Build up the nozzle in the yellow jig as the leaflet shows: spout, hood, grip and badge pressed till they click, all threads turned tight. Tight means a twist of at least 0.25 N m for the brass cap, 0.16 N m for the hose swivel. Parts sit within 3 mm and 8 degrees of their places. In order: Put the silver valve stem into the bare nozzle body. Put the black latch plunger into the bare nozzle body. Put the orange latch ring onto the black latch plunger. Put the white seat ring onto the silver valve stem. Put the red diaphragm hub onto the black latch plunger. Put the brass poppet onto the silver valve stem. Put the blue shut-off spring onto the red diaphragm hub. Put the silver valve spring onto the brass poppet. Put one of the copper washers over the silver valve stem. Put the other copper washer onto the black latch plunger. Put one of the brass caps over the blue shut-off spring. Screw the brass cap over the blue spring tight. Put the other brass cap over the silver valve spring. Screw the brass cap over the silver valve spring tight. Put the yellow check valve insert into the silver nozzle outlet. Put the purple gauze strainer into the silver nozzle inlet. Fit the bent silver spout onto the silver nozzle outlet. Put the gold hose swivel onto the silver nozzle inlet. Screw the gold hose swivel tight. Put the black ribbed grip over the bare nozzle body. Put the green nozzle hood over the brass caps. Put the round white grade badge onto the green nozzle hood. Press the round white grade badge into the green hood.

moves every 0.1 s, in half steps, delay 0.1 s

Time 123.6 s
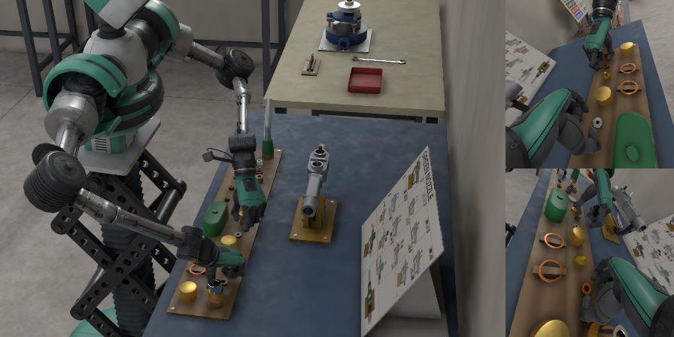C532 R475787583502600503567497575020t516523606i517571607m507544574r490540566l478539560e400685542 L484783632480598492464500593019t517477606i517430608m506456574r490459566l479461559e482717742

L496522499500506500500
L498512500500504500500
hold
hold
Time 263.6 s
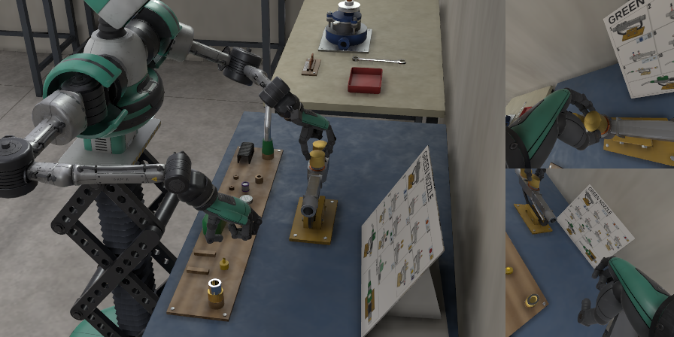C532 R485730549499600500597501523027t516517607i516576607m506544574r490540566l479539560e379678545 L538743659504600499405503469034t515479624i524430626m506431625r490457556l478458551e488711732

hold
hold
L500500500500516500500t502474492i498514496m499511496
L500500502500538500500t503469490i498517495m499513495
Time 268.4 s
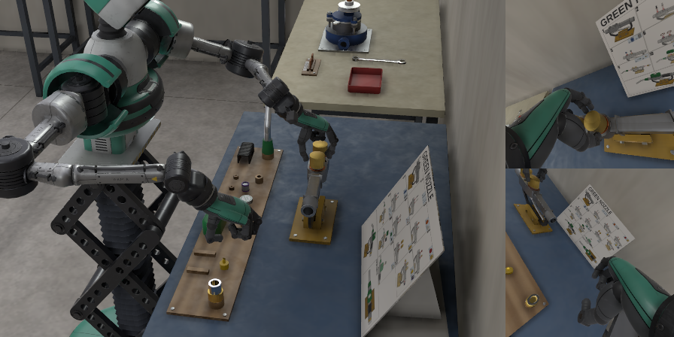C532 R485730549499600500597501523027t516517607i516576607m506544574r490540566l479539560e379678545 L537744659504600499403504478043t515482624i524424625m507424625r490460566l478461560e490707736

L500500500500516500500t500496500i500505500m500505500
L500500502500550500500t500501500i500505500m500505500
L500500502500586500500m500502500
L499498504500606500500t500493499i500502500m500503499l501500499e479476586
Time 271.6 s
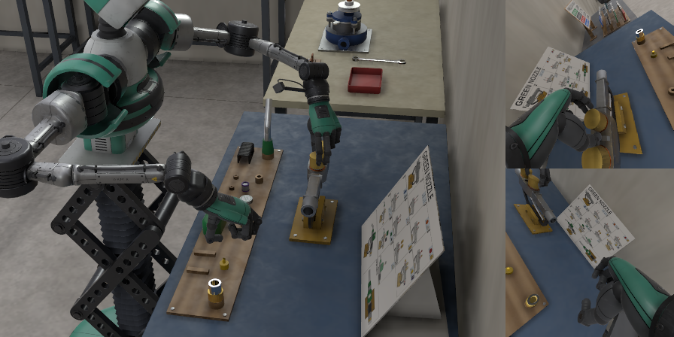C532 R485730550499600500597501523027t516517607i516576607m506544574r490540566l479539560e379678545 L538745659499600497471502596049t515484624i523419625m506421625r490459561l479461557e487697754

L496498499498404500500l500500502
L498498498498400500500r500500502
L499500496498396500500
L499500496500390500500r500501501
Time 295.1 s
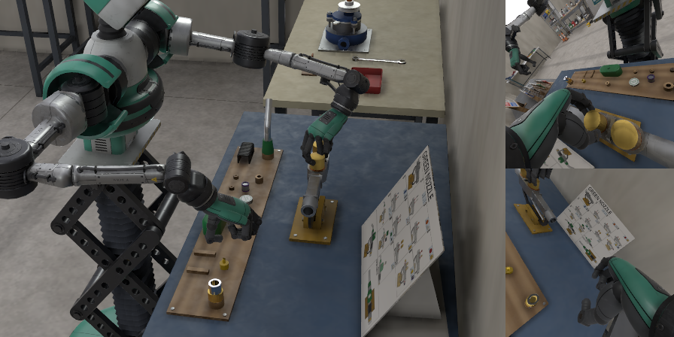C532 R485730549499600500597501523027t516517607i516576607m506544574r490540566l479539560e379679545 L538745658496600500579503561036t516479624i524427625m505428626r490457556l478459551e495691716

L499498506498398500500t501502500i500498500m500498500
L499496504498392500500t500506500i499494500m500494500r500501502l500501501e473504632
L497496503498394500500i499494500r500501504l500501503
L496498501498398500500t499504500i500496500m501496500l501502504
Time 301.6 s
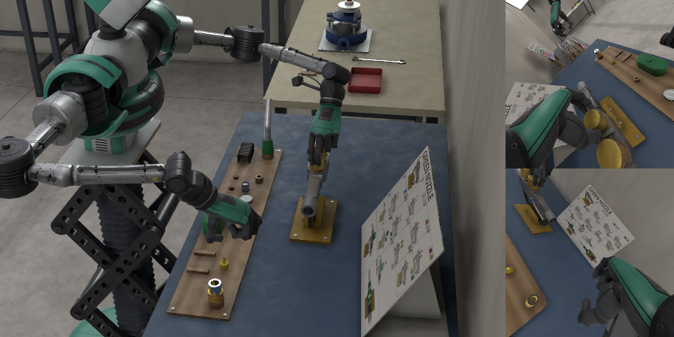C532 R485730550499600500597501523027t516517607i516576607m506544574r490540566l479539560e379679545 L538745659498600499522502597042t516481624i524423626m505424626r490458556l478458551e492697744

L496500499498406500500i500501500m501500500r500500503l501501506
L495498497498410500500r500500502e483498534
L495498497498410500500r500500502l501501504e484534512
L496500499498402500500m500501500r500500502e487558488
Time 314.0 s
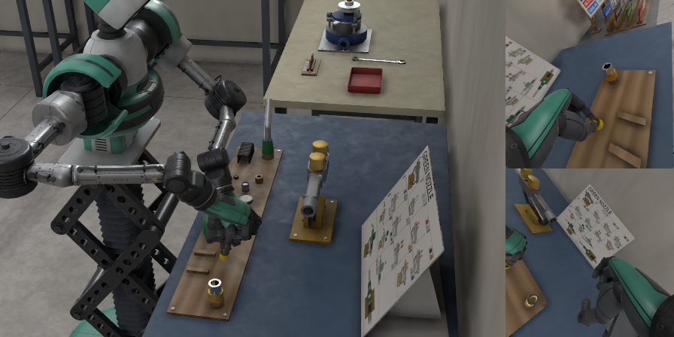C532 R485730549499600500597501523027t516517607i516576607m506544574r490540566l479539560e379678545 L477775603485599492441497581000t514463624i517446626m506456567r491460560l479460554e476728712

L549466606498454549500e502502598
L553472616498456547500e493498604
L553478617497456546500m500499498r499499499l500499499e487494605
L555480617497458544500
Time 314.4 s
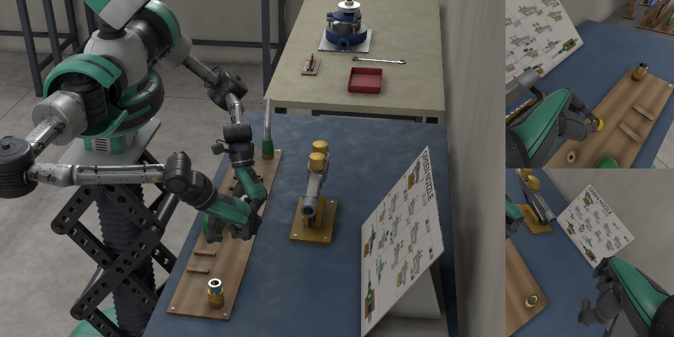C532 R485730550499600500597501523027t516517607i516576607m506544574r490540566l479539560e379679545 L485767623457588481422474557000t515463624i517446626m506456564r491459557l479459552e476728731

L558486619498460541500
L558488619498462541500t504485495r500499499
L559490616498462541500
L561492614498462541500
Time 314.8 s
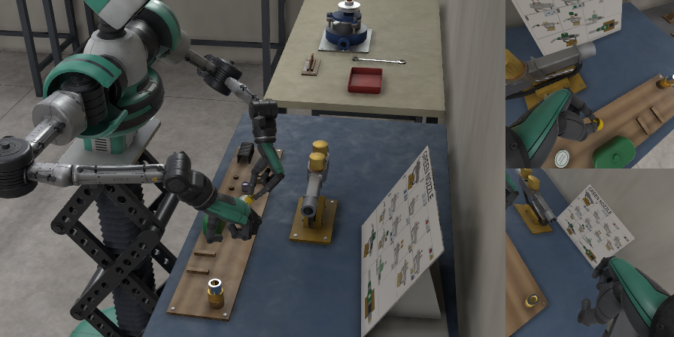C532 R485730550499600500597501523027t516517607i516576607m506544574r490540566l479539560e379678545 L498763649439570462420448532000t515463624i517446626m506455563r490458556l478458551e471724755

L561494614498462539500
L563496613496462540500
L566496611497462542500e487472544
L567498606497460542500
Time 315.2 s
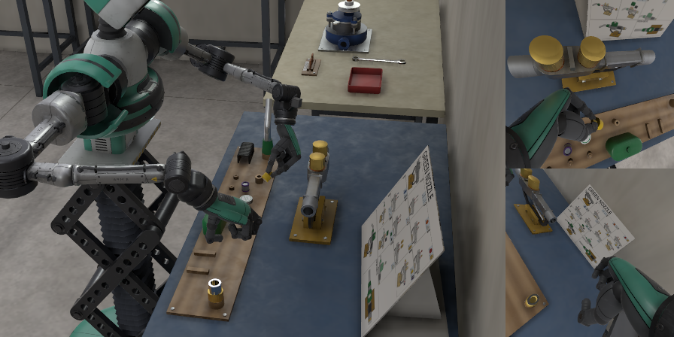C532 R485730550499600500597501523027t516517607i516576607m506544574r490540566l479539560e379678545 L511761672436550443432427512000t515463624i517446626m506455563r490458556l478458551e466719767

L568498600498460541500
L567500592498462541500
L564500581498462541500
L562502569498462539500
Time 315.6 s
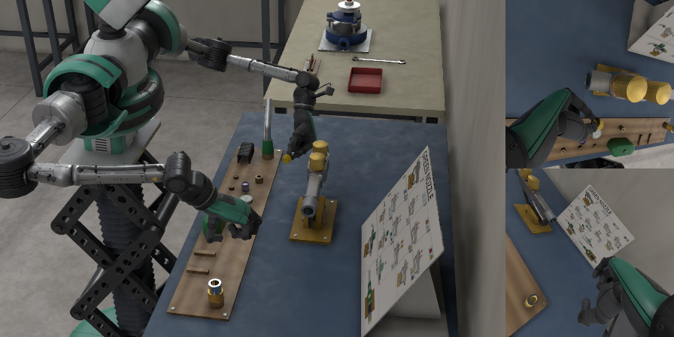C532 R485730550499600500597501523027t516517607i516576607m506544574r490540566l479539560e379679545 L523760689441533426453412498000t515463624i517446626m506455563r490458556l478458551e467716769

L559502555498462537500
L556500541498464537500
L551498528498464537500
L546500513497466535500
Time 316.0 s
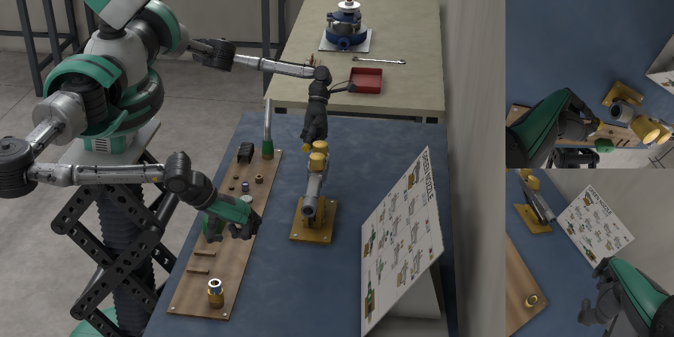C532 R485730550499600500597501523027t516517607i516576607m506544574r490540566l479539560e379679545 L538759702458516410484402490000t515463624i517446626m506455563r490458556l478458551e472716763

L537500500499468533500
L524500489500474527500
L511498485500480518500
L501498487500488510500
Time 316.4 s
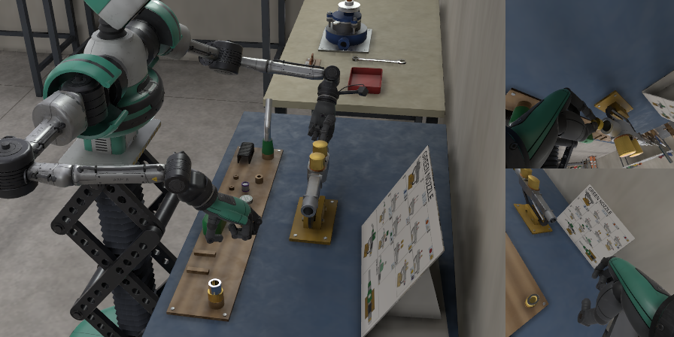C532 R485730549499600500597501523027t516517607i516576607m506544574r490540566l479539560e379679545 L545759701474508404506401490000t515463624i517446626m506455563r490458556l478458551e475716759

L499500494
hold
L500500500
Lt505485495r500499500
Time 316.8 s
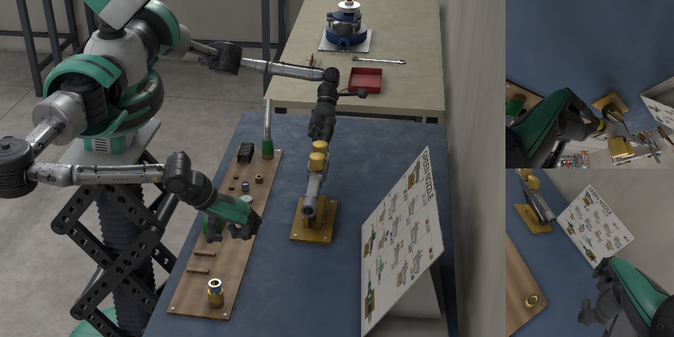C532 R485730550499600500597501523027t516517607i516576607m506544574r490540566l479539560e379679545 L546759700479507402511401490000t515463624i517446626m506455563r490458556l478458551e475716759

hold
hold
hold
L500498498502500500500t502484495
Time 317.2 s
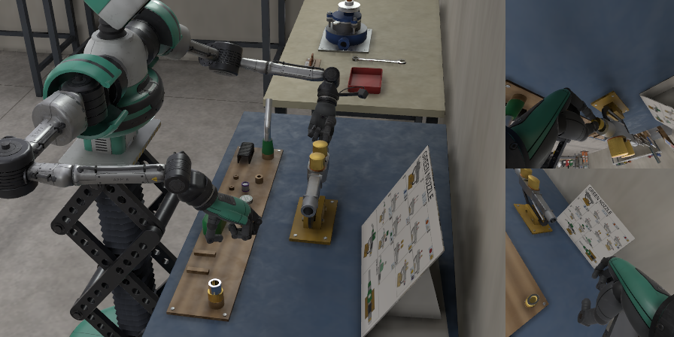C532 R485730550499600500597501523027t516517607i516576607m506544574r490540566l479539560e379679545 L546759700479507403511401490000t518463625i517446626m506455563r490457556l478458551e475716759

L497498496506500499500
L497496495510502498500
L497496495508502498500
L498496490506500499500
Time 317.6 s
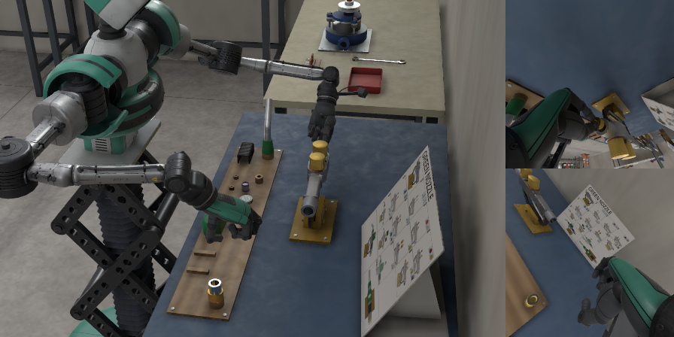C532 R485730550499600500597501523027t516517607i516576607m506544574r490540566l479539560e379679545 L545759699479511403510401487000t518463625i517446626m506455563r490457556l478458551e475716760

L498500490
L498500488t501485494
L498500488
L498498488
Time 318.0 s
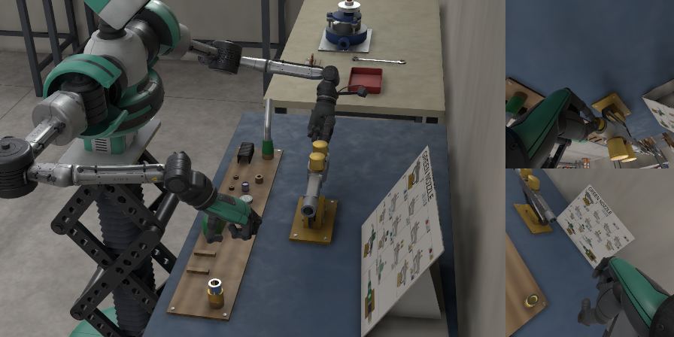C532 R485730550499600500597501523027t516517607i516576607m506544574r490540566l479539560e379679545 L545759697479514403510402484000t518463625i517446626m506455563r490457556l478458551e475716760

L498500488
L498500488
L498500488
L498498490
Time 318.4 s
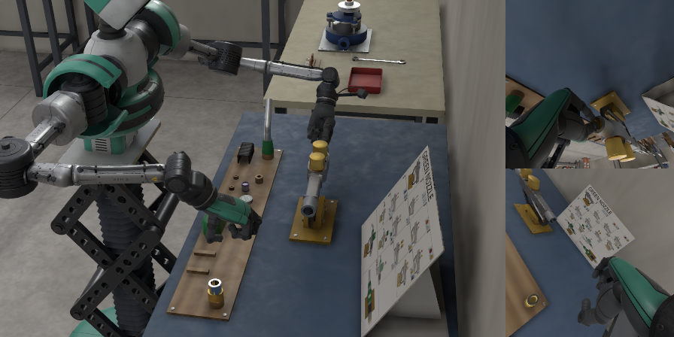C532 R485730549499600500597501523027t516517607i516576607m506544574r490540566l479539560e379679545 L544759695479514403510402484000t517463624i517446626m506455563r490457556l478458551e475716759

L499498494
L499500496
hold
hold
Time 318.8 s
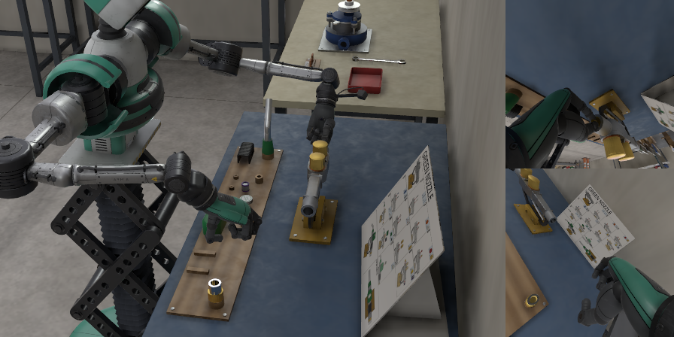C532 R485730550499600500597501523027t516517607i516576607m506544574r490540566l479539560e379679545 L544758693479514403510402484000t517463624i517446626m506455563r490457556l478458551e475717759

hold
Lt500492498i500508497
Lt500501500i500501500
Li500499500
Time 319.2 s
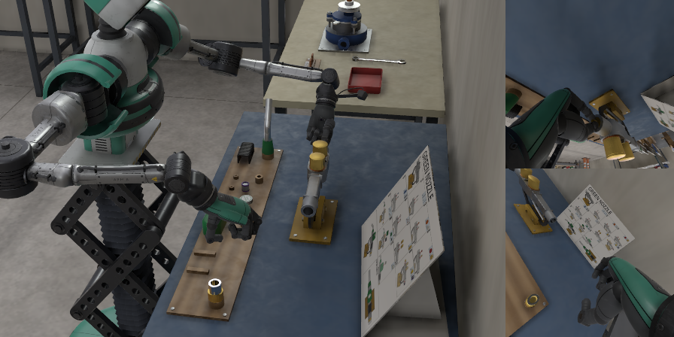C532 R485730550499600500597501523027t516517607i516576607m506544574r490540566l479539560e379679545 L544759693479514403510402484000t517463624i517445626m506455563r490457556l478458551e475717759

Lt501502500i501499500
Lt500503500i500499499
Lt500504500i500498499
Lt500510500i499490499m500501504r500502503l500501501
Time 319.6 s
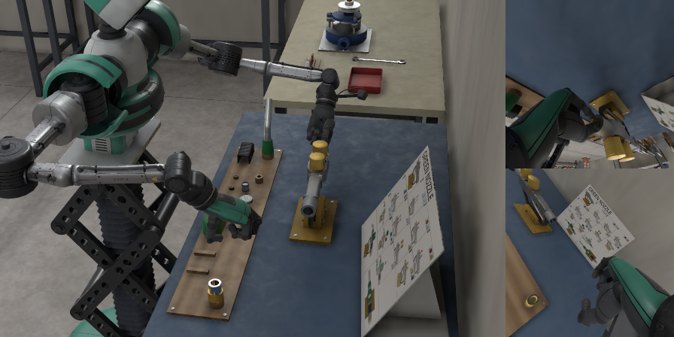C532 R485730550499600500597501523027t516517607i516576607m506544574r490540566l479539560e379679545 L544759693479514403510402484000t517464624i517443626m506455563r490457556l478458551e475717759

Lt499513500i498489499r500503504l500502505
Lt498514501i498493500m500501508r500502507l500501504
Lt498511501l500501503
L500498502t499503500i500501500r500501503l501501503
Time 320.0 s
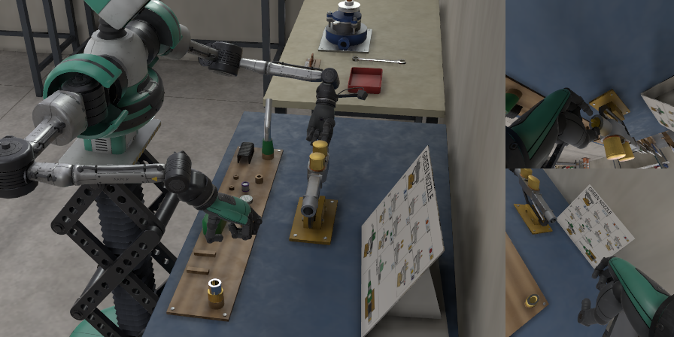C532 R485730550499600500597501523027t516517607i516576607m506544574r490540566l479539560e379679545 L544758693479513403510402484018t515478624i515433626m506457570r490460563l478460555e475717759

L502500510t500495500m500499503r500500502
L504500518m500500502r500500502l501501503
L503500522t500495500m500500502
L502502520m500500502r500500502
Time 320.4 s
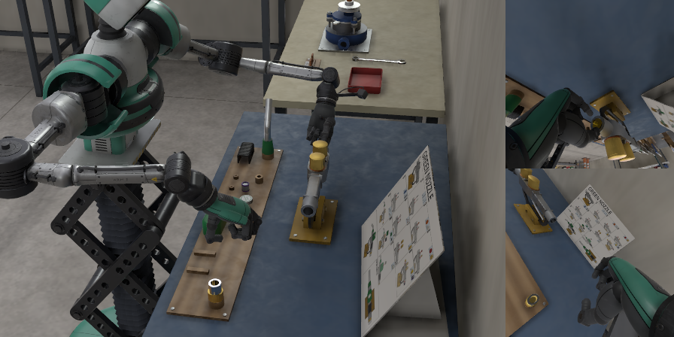C532 R485730549499600500597501523027t516517607i516576607m506544574r490540566l479539560e379679545 L545759695479514403510402484013t515474624i516434625m506457572r490460565l479461558e475716759

L500512510l500499501
L498518502t500499500
L498524498
L500518500
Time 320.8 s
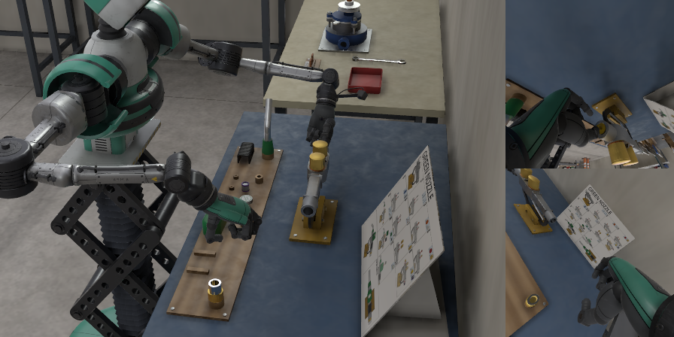C532 R485730550499600500597501523027t516517607i516576607m506544574r490540566l479539560e379679545 L545761697479513403510402484012t515472624i516434625m506456574r490460566l479461560e475716759

L500510500
hold
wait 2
L500500498
L499500494
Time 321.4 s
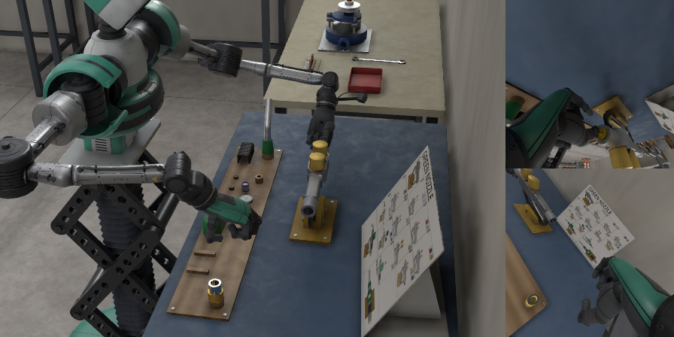C532 R485730550499600500597501523027t516517607i516576607m506544574r490540566l479539560e379679545 L545763697479514403510402484011t515472624i516434625m506456574r490460566l479461560e475717759

L498502490
L498502490e504496499
L498500488
L498498490
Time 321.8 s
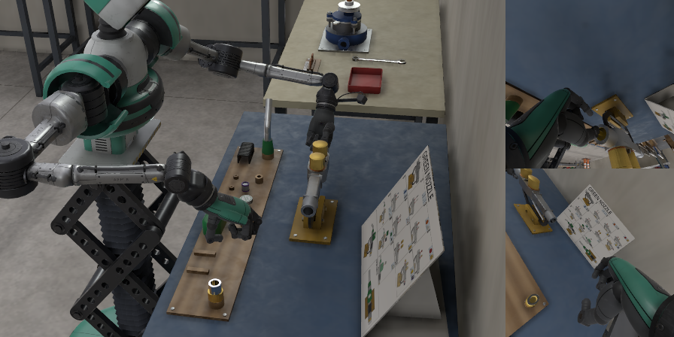C532 R485730550499600500597501523027t516517607i516576607m506544574r490540566l479539560e379679545 L544764696478514403510402484011t515472624i516434625m506456574r490460566l479461560e475717758

L498500488
L498500488
L498498488
L498498490
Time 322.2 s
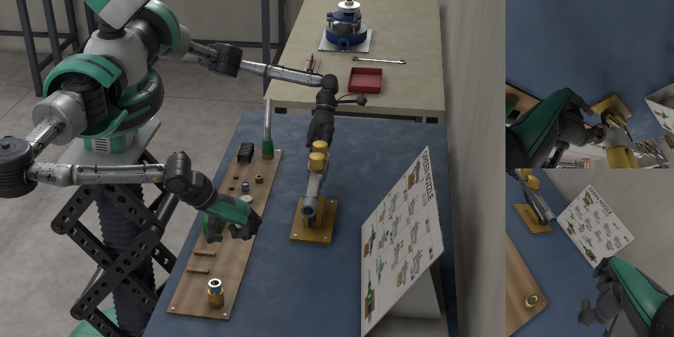C532 R485730550499600500597501523027t516517607i516576607m506544574r490540566l479539560e379678545 L544763693479514403510402484011t515472624i516434625m506456574r490460566l479461560e475717758

L498500492
hold
L500500500
hold
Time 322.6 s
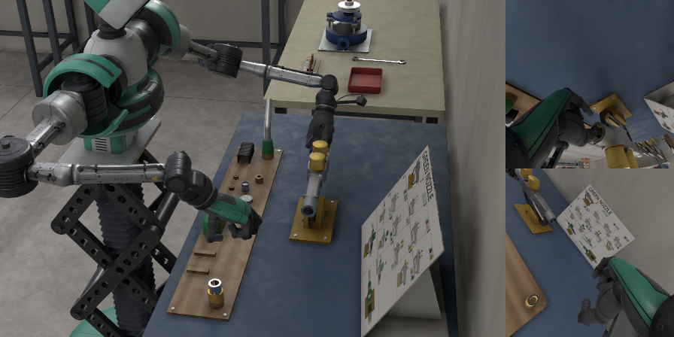C532 R485730550499600500597501523027t516517607i516576607m506544574r490540566l479539560e379678545 L544763693479513403510402484011t515472624i516434625m506456574r490460566l479461560e475717758

hold
hold
hold
hold
L502500510
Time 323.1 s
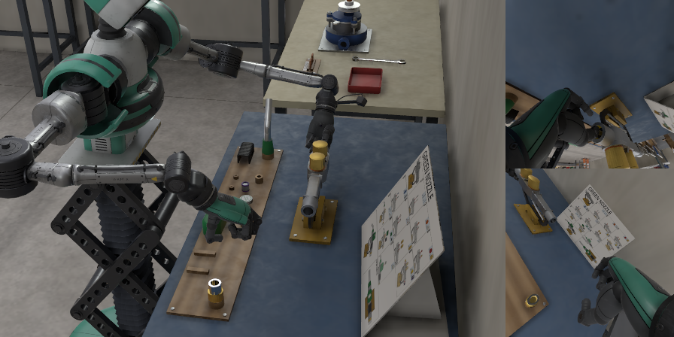C532 R485730550499600500597501523027t516517607i516576607m506544574r490540566l479539560e379678545 L544763693479513403510402484011t515472624i516434625m506456574r490460566l479461560e475717758

L504500520
L504498518
L500498508
hold
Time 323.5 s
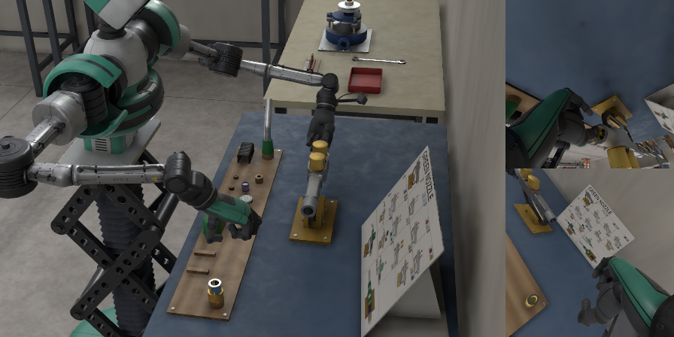C532 R485730550499600500597501523027t516517607i516576607m506544574r490540566l479539560e379678545 L544763695479514403510402484011t515472624i516434625m506456574r490460566l479461560e475717758

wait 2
Lt500504501i500495501m500500504
Lt499516502i501483502m499496521
Lt500530501i504470501m498474543
Lt500535498i507467498m498447545
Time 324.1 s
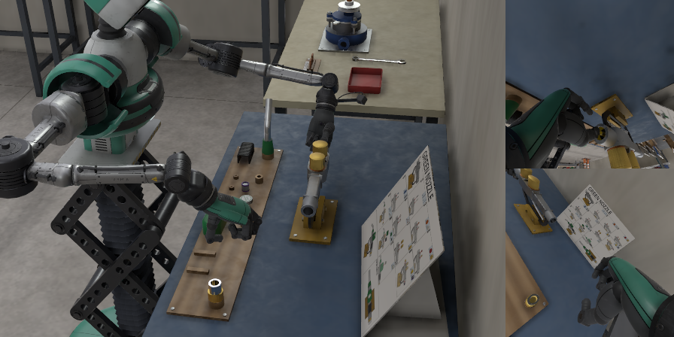C532 R485730549499600500597501523027t516517607i516576607m506544574r490540566l479539560e379678545 L544763695479514403510402484018t515476625i516428627m506457580r490460566l479461560e475717758

Lt501527497i506477497m500447530
Li505488497m502460509
Lm502481501
hold
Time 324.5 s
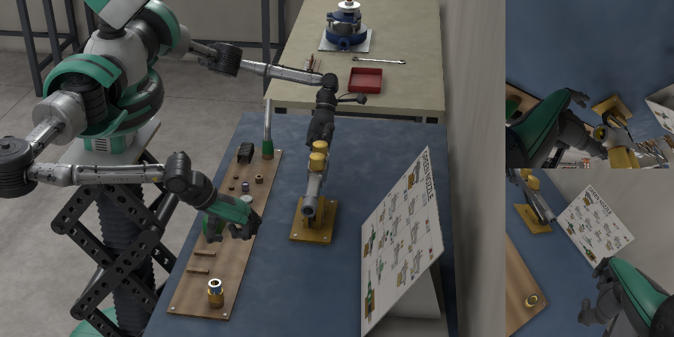C532 R485730550499600500597501523027t516517607i516576607m506544574r490540566l479539560e379678545 L544763695479514403510402484096t515512623i523395625m505399626r490460566l479461560e475717758

hold
Le498512490
Le494524481
L500502500e493530475
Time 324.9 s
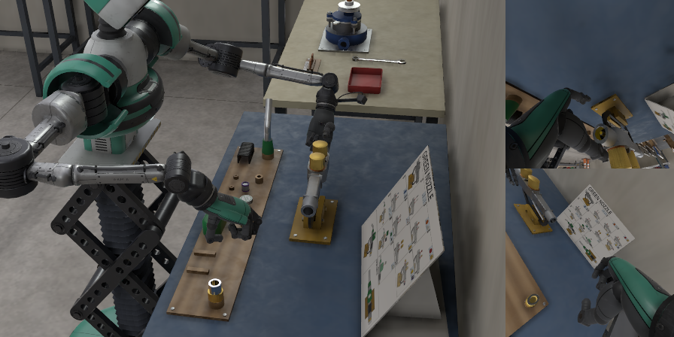C532 R485730550499600500597501523027t516517607i516576607m506544574r490540566l479539560e379678545 L544763695479514403510402484096t516512623i524397625m506394626r490460566l479461560e475718758

Le492530473
Le494528471
Le493526469
Rt500502500i500498500 Lt499493501i500501500m500502499e495524468
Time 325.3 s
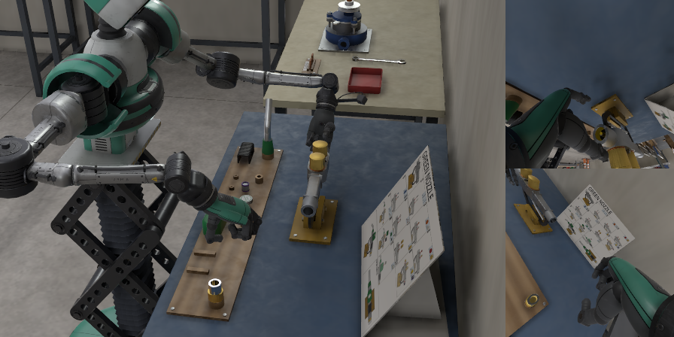C532 R485730550499600500597501523027t516517607i516576607m506544574r490540566l479539560e379678545 L544763695478514403510402484096t516512623i524397625m506394626r490460566l479461560e473724752

R499504515500498500500t501508499i501493500 L499502515504500497500t499488501i500506500m500507499
R501512533500494500500t501512499i501488500 L497502533509498494500t500484501i500510500m500512500
R501518555500490500500t501511500i502488501 L488504560516494488500t500486500m500513500
R502524575500486500500i501490500 L475510577521492483500t500487500i500509499m500513500
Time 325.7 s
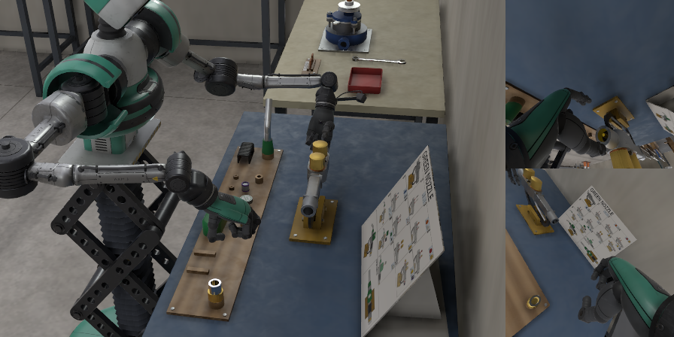C532 R485731552499600500597501525018t517524606i517570608m506544574r490540566l479539560e379678545 L544764698479517404508402481084t515501624i523404626m506400625r490460566l479461560e471727751

R502530596500482500500i501495500 L461514596526492480500t500488500i500511500m500512500
R501534610502478500500t500504500i500497500 L449518607530490477500t500492500i500512500m500512500
R502534618502474500500t499497499i500498499 L438518611532490477500i500501500m500501500
R503536620502472498500t500498498i501495498m500500498r500500498l500501498 L429518609533490475500t500492500i500501500m500502500r500500498l500500499
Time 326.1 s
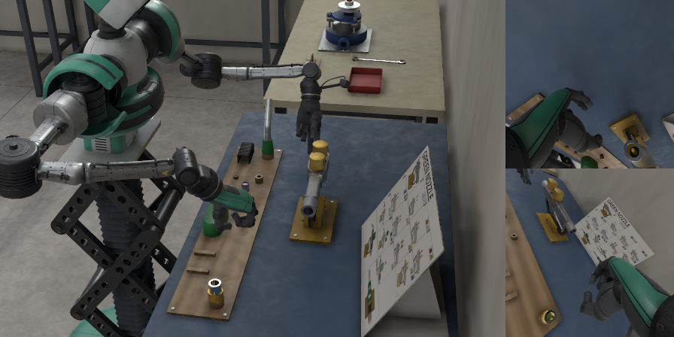C532 R485737571499600500593501537006t518531607i518561608m506544574r490540566l479539560e382678544 L538768717489536407496407464055t515487624i523417626m506416625r490460566l479461560e457727766

R503536622500472498500t500501500i500499500m500500501r501500500l500501500 L421516602535490474500t500499500i500503500m500503500r499500500l500501500e375480567
R503534622500474500500m500500501r501500500 L414516596539488471500t500499500i500504500m500503500e362488543
R503532620502474500500r500500501l500500501 L406516587542486469500t500503500i500501500m500501500r500500501l500500501e346498516
R503534620502474500500t500500499i500500499 L400512576548484465500t500501500i500501500m500501500e336494496
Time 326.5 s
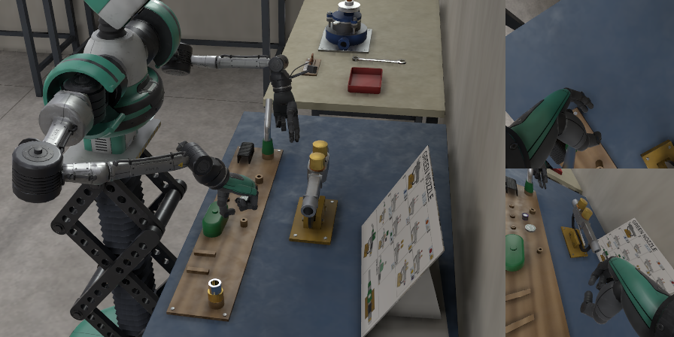C532 R486745599500600500583500556004t517532607i518559608m506543574r491540566l479540560e399681542 L520772742508562422481424438049t515483624i523420626m506419625r490460566l479461560e423723781

R503534620502474498500t500501500i500501500e595514506 L398504548554482464500t500495500i500503500m500503500r500500499l500499499e339492475
R503534620502476498500t500502500 L405496516557482461500t500501500i501500500m501500500r500499500l501500500e352490458
R504534618500478498500 L426488477555482462500t500501500i500501500m500502500r500499500e386502444
R504536618500478500500t500501500 L450484445549484463500r500500501e426518440
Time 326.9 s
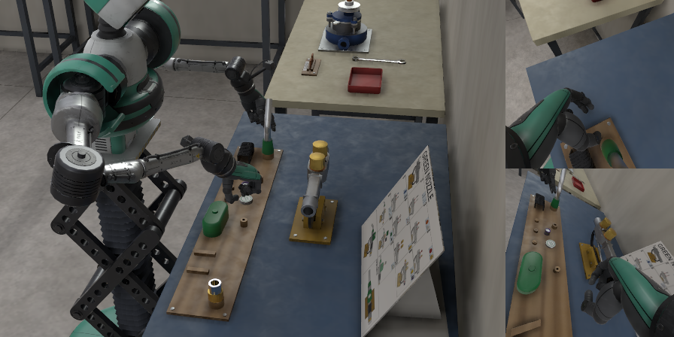C532 R487752621500600501572499569004t517533606i518560608m506544574r490540566l478540560e414683543 L504773751532579447474454415045t515482624i524421626m506421625r490460566l479461559e399722777

R504536618502478500500 L473482430539486469500e466534444
R504538618502478500500 L489484429530488475500e496542452
R504538616502478498500 L501490438523490481500
R501538612502478498500 L507494447519494486500r500500499
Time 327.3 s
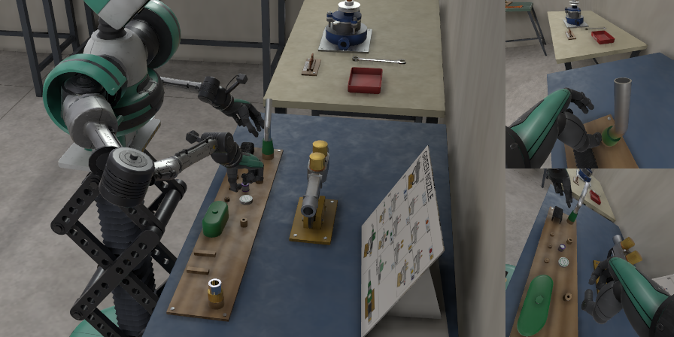C532 R487759646500600501560499580003t517534606i518560608m506544574r490540566l478540560e436690552 L498769740554580476476487404048t515484624i523421626m506422625r490460567l479461560e389727766

R502538604502480498500 L509502465514496491500
R502536596502482500500 L510508479509498494500
R504534585502482500500 L509508492
R502534575500484498500
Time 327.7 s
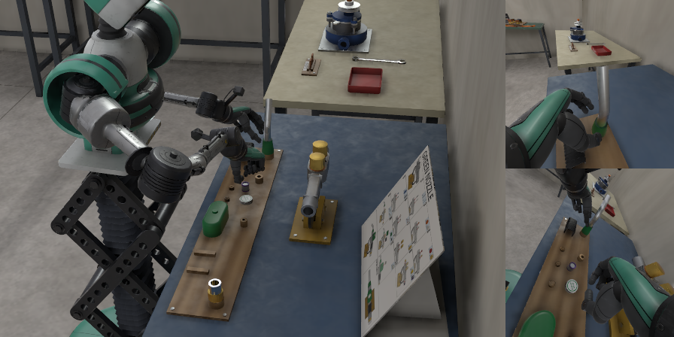C532 R488768670500600502546498589003t517534606i518560608m506544574r490540566l478540560e454700570 L500769732562578487479500402048t515484624i523421626m506422625r490460566l479461560e393734760

R501532563500486498500e534518556 L500502500500500498500
R501530553502488500500e527514550
R503528542502488500500
R500528531502488500500
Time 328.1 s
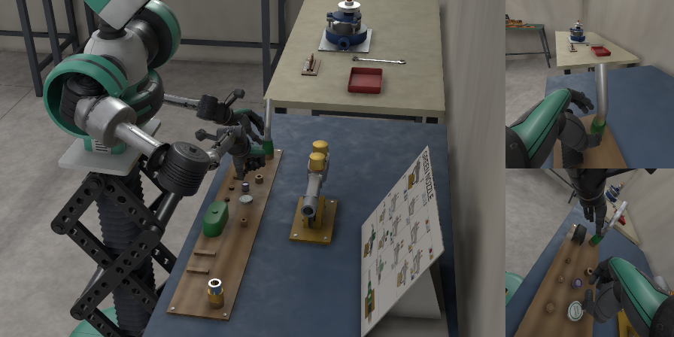C532 R488774682500600502538498592003t517534606i518560608m506544574r490540566l478540560e459702579 L500770732562577487479500402048t515484624i523421626m506422625r490460566l479461560e393734760

R500526518
R502520508500496498500
R500512502
L500498500
